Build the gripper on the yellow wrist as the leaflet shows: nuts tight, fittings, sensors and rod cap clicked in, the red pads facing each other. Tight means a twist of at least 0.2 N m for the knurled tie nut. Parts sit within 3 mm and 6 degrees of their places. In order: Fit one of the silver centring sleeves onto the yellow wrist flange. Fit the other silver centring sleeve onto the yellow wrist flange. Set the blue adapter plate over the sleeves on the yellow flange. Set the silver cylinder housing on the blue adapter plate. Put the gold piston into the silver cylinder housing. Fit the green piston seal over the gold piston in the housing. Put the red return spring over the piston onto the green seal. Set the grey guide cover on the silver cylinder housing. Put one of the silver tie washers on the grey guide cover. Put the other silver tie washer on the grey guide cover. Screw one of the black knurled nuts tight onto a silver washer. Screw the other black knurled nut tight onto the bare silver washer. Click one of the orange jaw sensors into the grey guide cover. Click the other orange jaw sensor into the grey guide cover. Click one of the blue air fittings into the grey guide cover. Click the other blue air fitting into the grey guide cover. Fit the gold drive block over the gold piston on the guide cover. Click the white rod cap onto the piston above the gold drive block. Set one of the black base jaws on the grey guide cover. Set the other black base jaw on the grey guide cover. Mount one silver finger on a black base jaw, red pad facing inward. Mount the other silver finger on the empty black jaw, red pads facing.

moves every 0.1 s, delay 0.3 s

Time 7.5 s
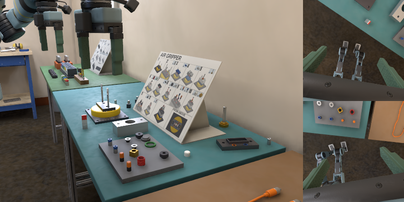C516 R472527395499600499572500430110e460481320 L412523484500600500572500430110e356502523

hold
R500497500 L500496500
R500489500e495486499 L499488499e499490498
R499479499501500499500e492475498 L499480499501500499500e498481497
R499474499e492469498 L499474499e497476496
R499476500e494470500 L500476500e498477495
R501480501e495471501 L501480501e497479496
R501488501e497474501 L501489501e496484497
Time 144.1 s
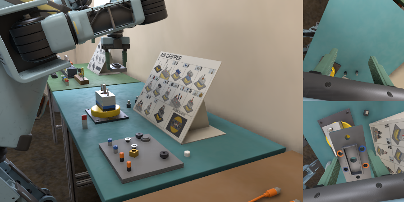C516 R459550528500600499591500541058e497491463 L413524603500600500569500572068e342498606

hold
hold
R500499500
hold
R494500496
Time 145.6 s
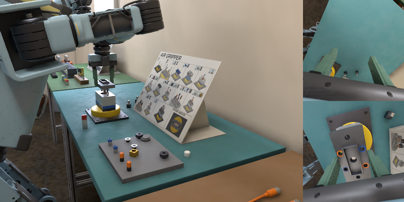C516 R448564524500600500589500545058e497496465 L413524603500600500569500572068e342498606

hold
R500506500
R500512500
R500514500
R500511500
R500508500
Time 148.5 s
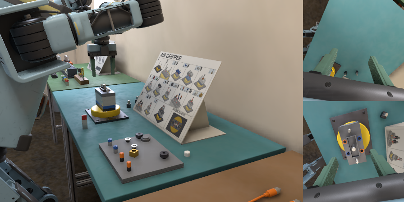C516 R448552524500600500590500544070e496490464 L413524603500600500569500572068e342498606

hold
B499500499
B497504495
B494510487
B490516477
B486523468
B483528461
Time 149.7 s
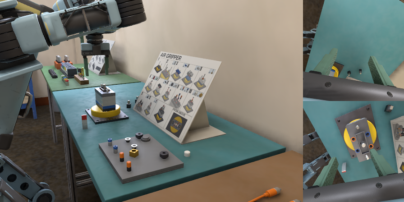C516 R440552521500600500595500532070e480490455 L416524604500600500578500562068e347498616

B483527461
B486523468
B489517476
B494510485
hold
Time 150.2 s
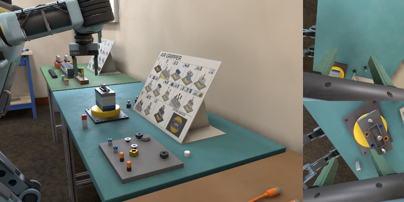C516 R430552518500600500599500515070e458490446 L421524604500600499588500548068e354498628

hold
hold
hold
hold
hold
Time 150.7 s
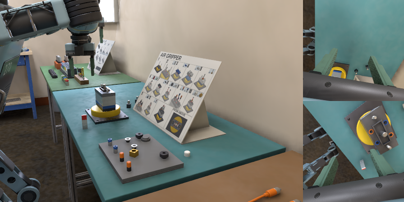C516 R427552517500600500599500510070e452490444 L423524604500600500590500544068e357498631

hold
R501501498500500500460
R506503491
R514505481
R522508471
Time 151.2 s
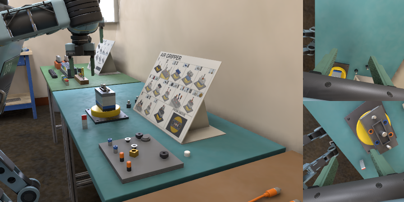C516 R427552517500600500599500510070e452490444 L423524604500600500590500544068e357498631

R527511463500499500500
R529512459e501507455
R530512458
R530511458
R529512459500499500500
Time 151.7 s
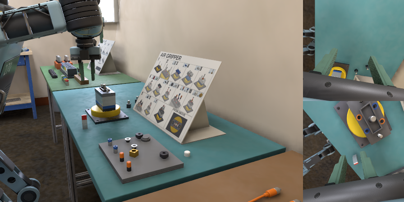C516 R436555506500600500599500511030e454493430 L422524604500600500590500544068e357498631

R530512459e491508460
R530512458499499499500e489506462
R530512458e488508465
R530512458500499500500e486508465
R530513457500499500500
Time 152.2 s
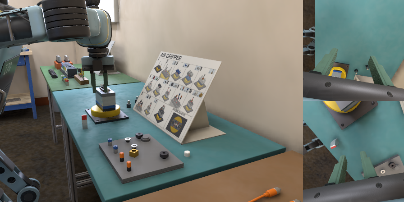C516 R453562483500600501599500512030e451498406 L422524604500600500590500544068e357498631

R530512458
R529515459
R527519463
R518528474499499500500e494509490
R510534486
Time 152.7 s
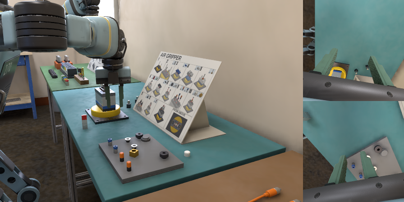C516 R470569460500600500599500514030e444503387 L422524604500600500590500544068e357498631

R504529495
R502520499500500499500
R500510500
hold
hold
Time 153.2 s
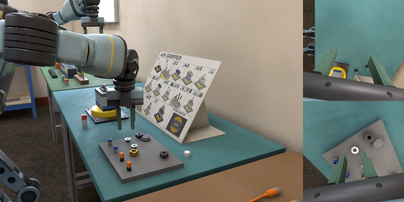C516 R478584448500600500599501515030e442510383 L423524604500600500590500544068e357498631

hold
R501507500
R502514500
R502515500
R501511500
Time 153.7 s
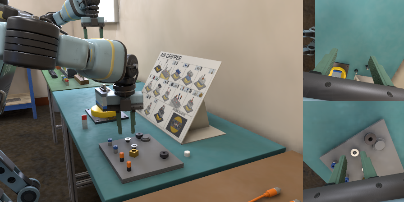C516 R478586448500600500599500515030e441510383 L422524604500600500590500544068e357498631

hold
R500501501
hold
hold
R500500500500500500470
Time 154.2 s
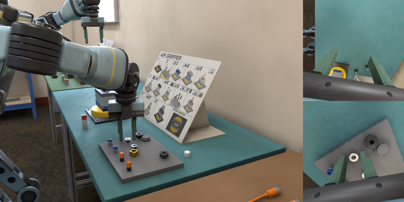C516 R479592448500600500599500515030e442513384 L422524604500600500590500544068e357498631

hold
hold
hold
hold
hold
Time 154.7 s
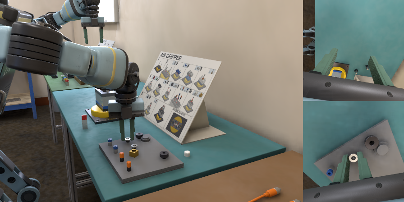C516 R479592448500600500599500515018e442513384 L422524604500600500590500544068e357498631

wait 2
R500499500
R500491500
R500481501
R498469506500499500500e500485500
R494462513500497500500e503482505
R489463527500496500500e507484511
R484471539500495501500e513487522
R483475544500494501500
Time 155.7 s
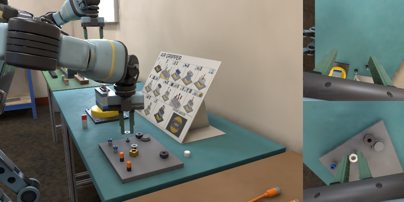C516 R479584449500600500599500515018e442510383 L422524604500600500590500544068e357498631

R483475546500494500500
R482477545500494500500
R482477545500494500500e512486535
R482477546501493500500e511486539
R482477546501493500500e509487540
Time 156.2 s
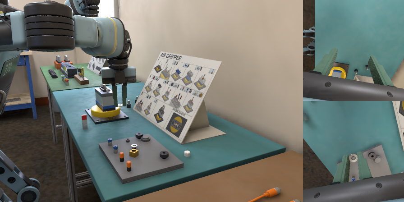C516 R471567469500600500597500525018e448502395 L422524604500600500590500544068e357499631

R482477545500494501500e507488542
R482476546500494500500e504486542
R481478545500494500500e502488543
R482483543501495500500e500491540
R487502534501496500500e500500533
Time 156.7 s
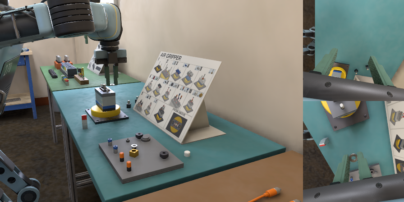C516 R459553496500600500593500538018e454493421 L422524604500600500590500544068e357498631

R491519523500497500500e501509522
R496526511e502513511
R500521503e501509504
R500511500
hold
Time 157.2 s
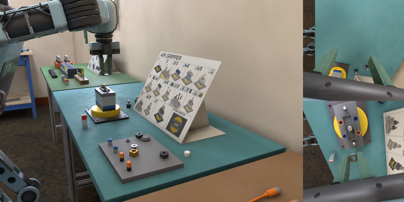C516 R452552514500600500589500545018e454493436 L422524604500600500590500544068e357499631

hold
hold
hold
hold
R501507500
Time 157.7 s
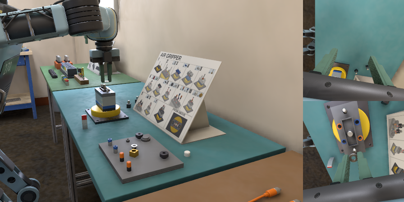C516 R452558515500600500589500545018e454495437 L422524604500600500590500544068e357498631

R502515500
R502516500
R501513501
R500509501
R500507500
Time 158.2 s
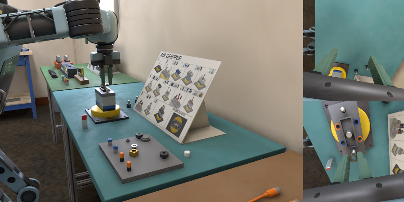C516 R452562514500600500589500545018e454497437 L422524604500600500590500544068e357498631

hold
hold
hold
R500504500
R500508500
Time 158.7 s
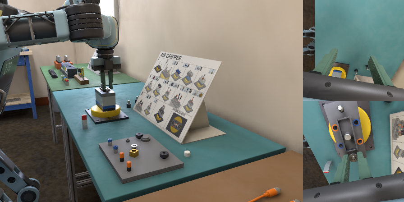C516 R452565515500600500589500545018e455500438 L422524604500600500590500544068e357498631

R500509500
R500506500
R500503500
hold
hold
R500500500500500500515
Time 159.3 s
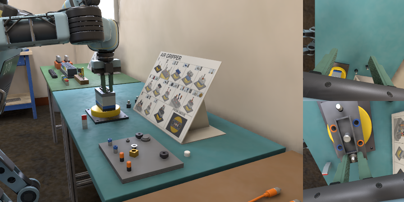C516 R452569515500600500589500545018e455502438 L422524604500600500590500544068e357498631

R500500500500500500510
hold
hold
hold
hold
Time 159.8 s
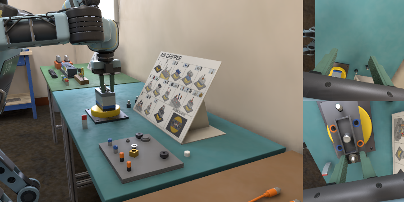C516 R452569515500600500589500545028e455502438 L422524604500600500590500544068e357498631

R500495500
R500487500
R501477497
R503468491e499482489
R508472479e499483478
R514489463e499493463
R519503454e498501454
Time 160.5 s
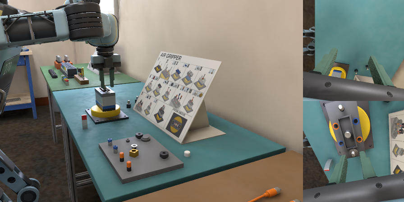C516 R453561514500600500589500545028e455499437 L422524604500600500590500544068e357498631

R520511452
R520513452
R520511452
R519511452e489506458
R519511452e487505460
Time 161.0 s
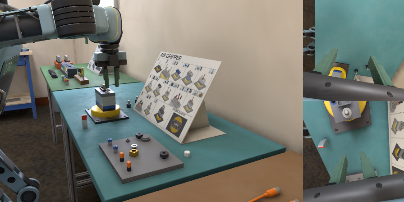C516 R462559492500600500589500545028e454497418 L423524604500600500590500544068e357498631

R519511452e486507463
R519511452e484508464
R520512451e483507467
R520511452e483506471
R519513452e484507475
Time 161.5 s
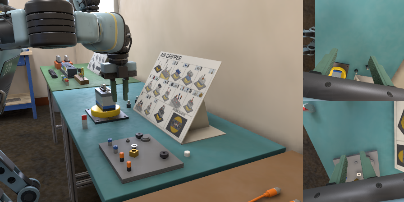C516 R473565466500600500589500545028e448501395 L422524604500600500590500544068e357499631

R519516453e485508478
R515523461
R510531476
R505532489
R502526497
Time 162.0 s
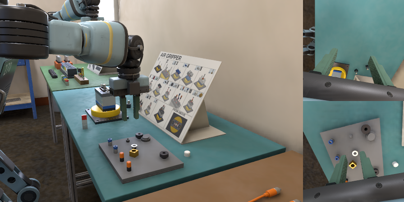C516 R483573440500600500589500545028e439505379 L422524604500600500590500544068e357498631

R500515500
R500506500
R500501500
hold
hold
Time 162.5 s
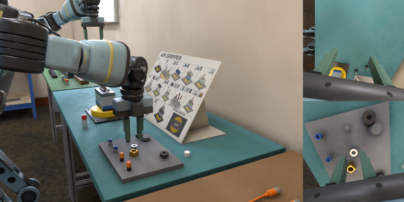C516 R485586435500600500589500545028e438511378 L422524604500600500590500544068e357499631

R500507500500500500505
R500513500
R500514500500500500497
R501510501
R500506500
hold
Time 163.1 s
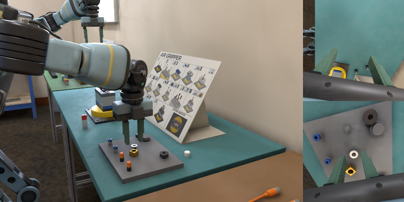C516 R485590435500600500589500545032e438513378 L422524604500600500590500544068e357499631

R500500500
hold
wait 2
R500500500500500500470
hold
hold
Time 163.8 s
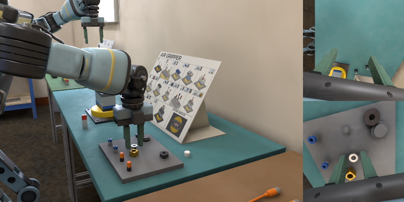C516 R485592436500600500589500545030e438513378 L422524604500600500590500544068e357498631

hold
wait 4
R500495500
R500486500e499491498
R498475504
R496465510
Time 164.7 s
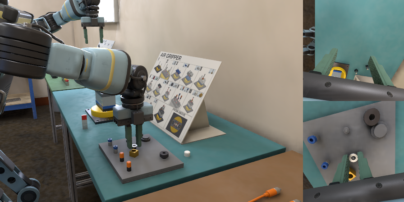C516 R485592436500600500589500545019e438513378 L422524604500600500590500544068e357499631

R491465521
R486472535
R482480544e515489522
R481483547e516489525
R480484547e516491527
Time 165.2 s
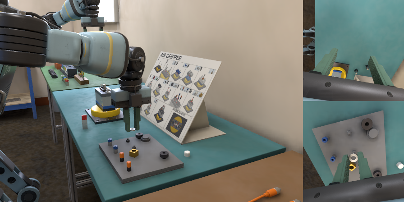C516 R483578440500600500589500545019e438508379 L422524604500600500590500544068e357499631

R479485547e516492530
R480484548e515491532
R481484548e514490535
R480484548e513490538
R480484546e511491539
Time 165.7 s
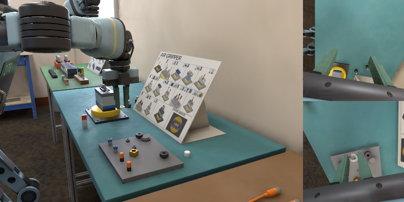C516 R472568465500600500589500545019e447503393 L422524604500600500590500544068e357499631

R480484547e509491541
R481484547e506489541
R480484548
R480484547
R479485547
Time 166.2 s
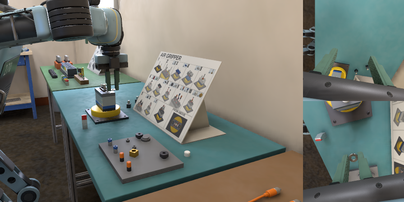C516 R461559491500600500589500545019e453497414 L422524604500600500590500544068e357499631

R480484547501500500500e496491545
R480485547e492488546
R480486547
R483496540
R488519528
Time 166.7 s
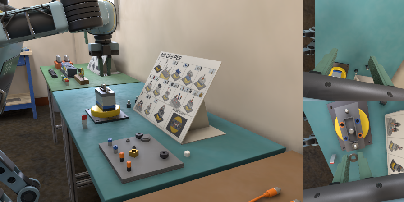C516 R449550519500600500589500545019e452491444 L422524604500600500590500544068e357499631

R495528515
R499525505
R500515501
R499507500
hold
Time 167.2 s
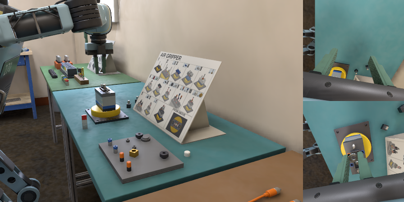C516 R442554535500600500589500545019e449494458 L422524604500600500590500544068e357499631

hold
R501500499
hold
hold
hold
